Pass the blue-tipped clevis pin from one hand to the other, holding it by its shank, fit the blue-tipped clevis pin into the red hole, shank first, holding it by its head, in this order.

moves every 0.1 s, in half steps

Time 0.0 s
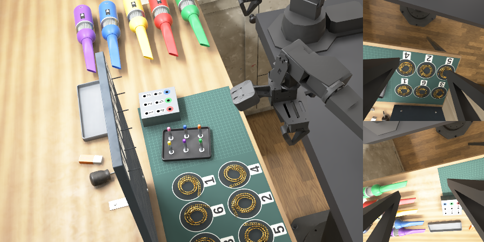C550 R517682486501600501516501401066 L532699401501600498515498401066

R500490500497500503490 L500478500505500503500
R491492490 L501476498505504505500
R477492473495496505487 L505470495508510508500
R456500447 L505468488510520514500
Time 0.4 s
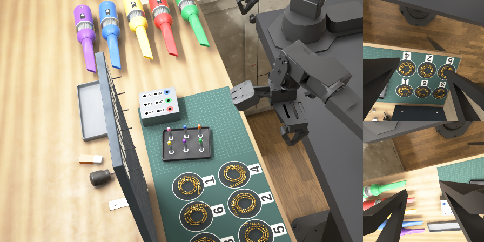C550 R516682485501600501516500401045 L532700400501600498513498401066

R436508423496494507489 L507466480513528520500
R425520409496492507500 L507466476513536521500
R417530401496490507490 L506472472512540524500
R412540400496492507500 L503474468512540524500
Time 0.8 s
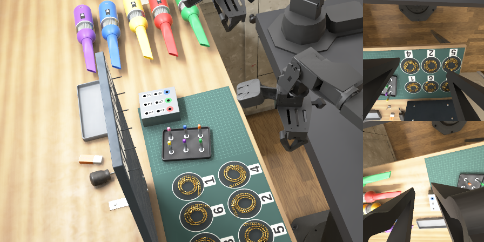C550 R504687471500600500520500402024 L532699397492600503493502400066

R412546398496492507500 L498476466512540526500
R414550399496492507500 L498476466512540526500
R417552401496492507500 L496476466512540526500
R417556403496492507500 L496476466512538524500
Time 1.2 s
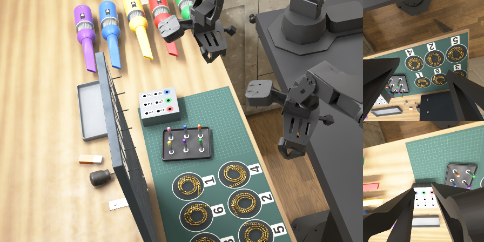C550 R491698456498600500523500403024 L532700393483598510469504405066

R420562404496492507500 L498478466512538524500
R424566407496490507500 L498478467512540524500
R430572412494490510500 L499480469512540524500
R438568422494490510500 L499480471511536522500
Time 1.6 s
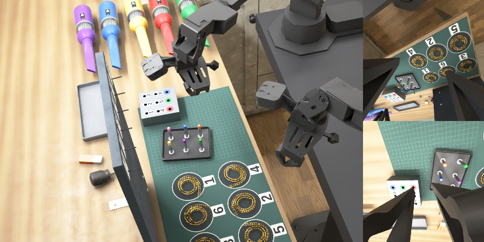C550 R479712443497600499527500404024 L532700388476595518448503415066

R448562436494492510500 L500480473513530520500
R463548455 L499480480510522516500
R479534472 L498480484509516512500
R490514484495496505500 L500480490508510508500
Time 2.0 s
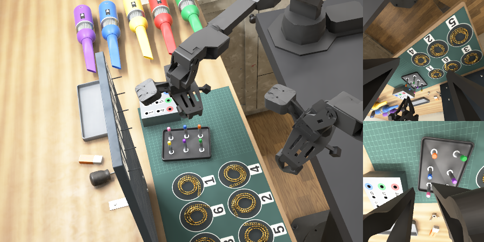C550 R474722437495600498529500404024 L532700385473593524437502422066

R496500491
R501494496
hold
hold
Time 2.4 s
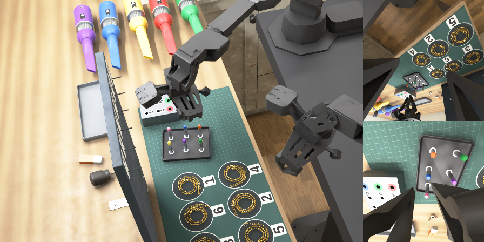C550 R474724437494600498530499404024 L532701385473593525436502423066

R499494496496500499500
R497504497490500494500
R497522497485500489500
R495538497482502486500
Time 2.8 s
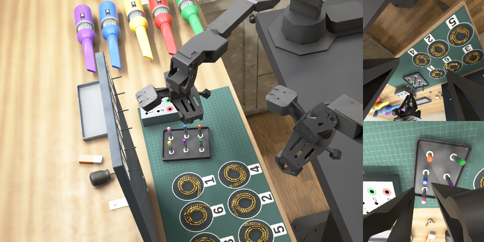C550 R475727435499600494530494405024 L532701385473593525436502423066

R491546498483502488500
R491546498
R495538497
R497526497
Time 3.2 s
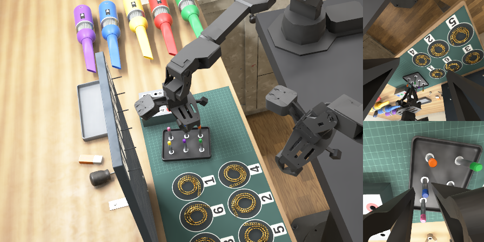C550 R474734435504599489529488405024 L532701385473593525436502423066

R497514497
hold
hold
hold
R496488499
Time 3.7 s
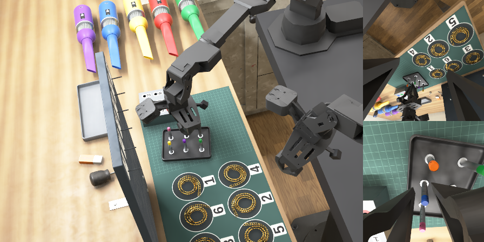C550 R474738435504599488529488405024 L532701385473593525436502423066

R493478496
R490470494
R488464493
R486464491
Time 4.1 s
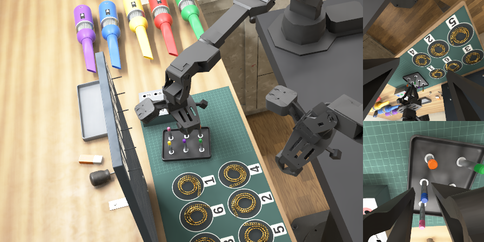C550 R474736435505599489529488405024 L532701385473593525436502423066

R488470493
hold
hold
R491478496495502503476
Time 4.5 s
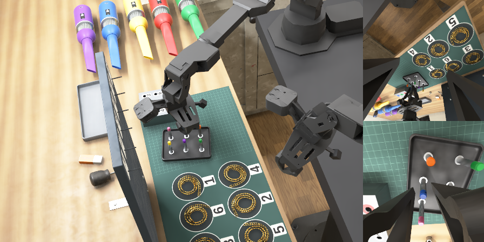C550 R473736435505599489529488405024 L532701385473593525436502423066

hold
hold
hold
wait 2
R491460496
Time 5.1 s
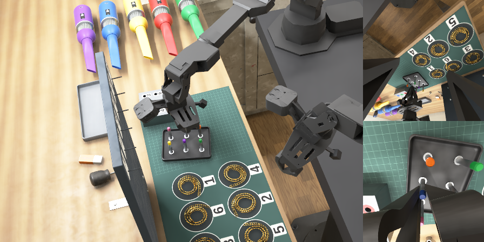C550 R473736435505599489529488405007 L532701385473593525436502423066

R493436496
R500396490495498505500
R513366485494494508500
R543366475493488506500
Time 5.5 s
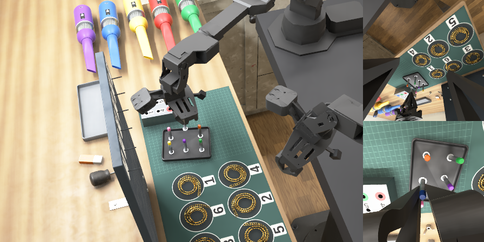C550 R474725435505599489530488405007 L532701385473593525436502423066

R579384463495482505500
R609410449493478506500
R624434442492476508500
R621470447491478506500
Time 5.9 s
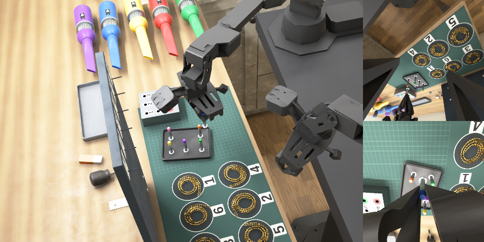C550 R490718428507599490540488409007 L532701385473593525436502423066

R606498454493478506500
R582516466493480506500
R561528473493482504500
R543540482495486503500
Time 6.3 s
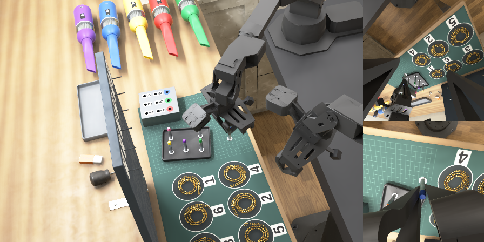C550 R503726422508599491550488414007 L532701385473593525436502423066

R526548488496492501500
R515542492
R507536496
R505528497
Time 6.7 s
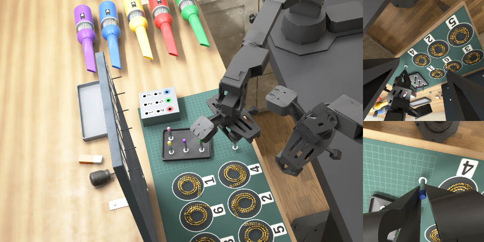C550 R505735422508599491551488415007 L532701385473593525436502423066

R503516495
R503504495
hold
hold
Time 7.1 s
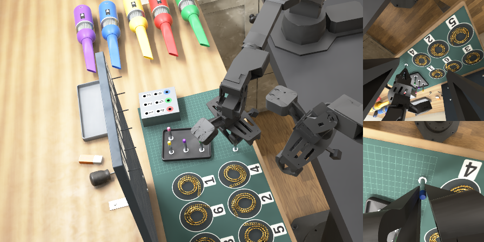C550 R505736422508599490552488415007 L532701385473593525436502423066

R503500497498498500523
hold
hold
hold
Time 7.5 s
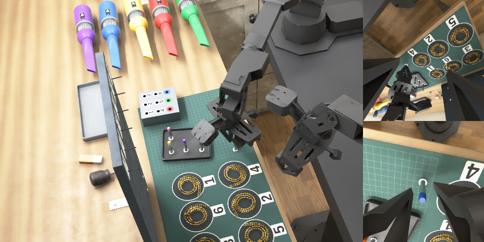C550 R505738422509599491552488415030 L532701385473593525436502423066

R501486494
R498466492
R496440491
R489396490
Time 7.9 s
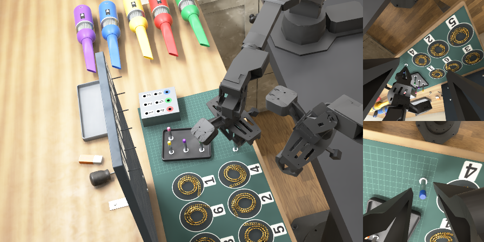C550 R506735422509599492552488415030 L532701385473593525436502423066

R487366497494500501500
R485368508486506493500
R486386520475512483500
R483398531469518474500
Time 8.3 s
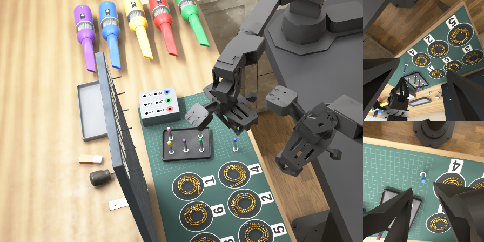C550 R505723422515598490550484415030 L532701385473593525436502423066

R481406540468518469500 L496476501505502505489
R484416545469516464500 L491484514503504505500
R487422548469516464500 L483490533503506503485
R488422552469516464500 L463498560501508504500
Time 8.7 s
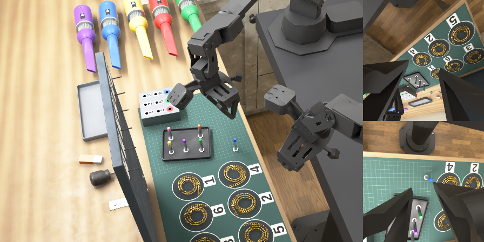C550 R502715429532591475537464414030 L532701386473593525435502424043

R485422557471516464500 L448504582500510502489
R481426560470516462500 L439508599500512502500
R478428563470514462500 L436512604503514503488
R477432567468516462500 L434520604503514503500
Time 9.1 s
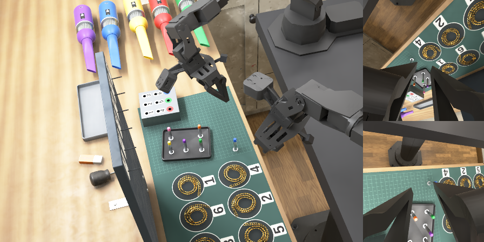C550 R499708439551576459516445418030 L522706400475594525430501428020

R477434569469516464500 L433526600503514503500
R474446572470516462500 L436534593503514503500
R472456572474516459500 L442538584503516503500
R470458573474514459500 L453536571503514503500
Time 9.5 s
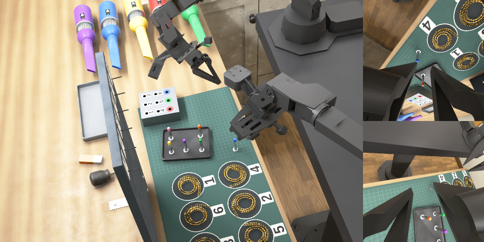C550 R494703450562557445495434425030 L512715414477594526425500434020

R470462573472516459500 L462532558505510503500
R472468572472516459500 L473520541505506503500
R475470570474516461500 L482508529505504505500
R478474563477514464500 L488492519
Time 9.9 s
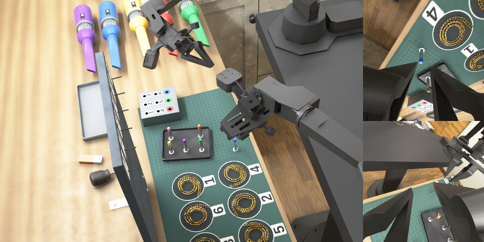C550 R490700460566537435476429434030 L509722419479594526423500436020

R481478552480512468500 L491482514
R485482539484510475500
R490482527488506482500
R494484516491504490500
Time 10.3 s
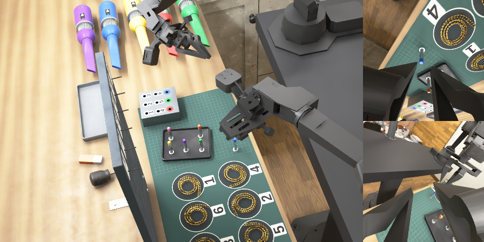C550 R488698468567520429460428443030 L508723420479594526423500436020

hold
hold
hold
L489488507509500502500
L483502506512498499500
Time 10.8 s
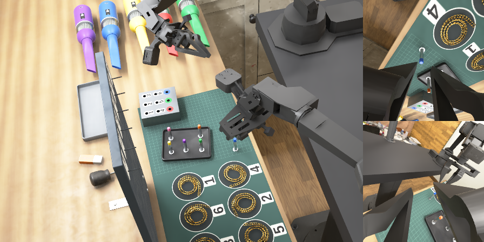C550 R487698468567519428459428443030 L508723420479594526423500436020

L476520510514498499500
L471536509512498499500
L472536513
L477526518
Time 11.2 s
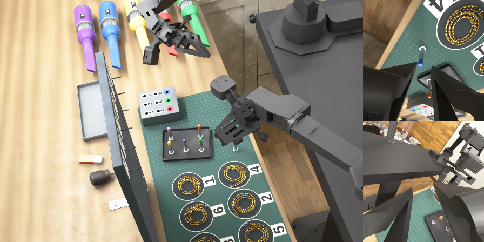C550 R487698468567519428459428443030 L505728421480593531423505436020

L484514518504500501500
L484496520
L487486515
hold
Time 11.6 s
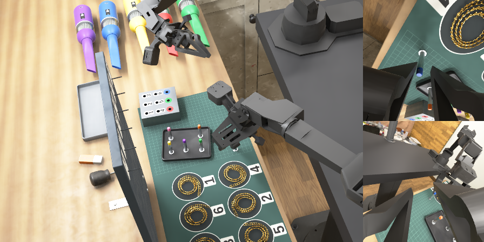C550 R487698468567518428459428443030 L504735423481593531423506436020

hold
hold
L495472514
L498472517
L498474519
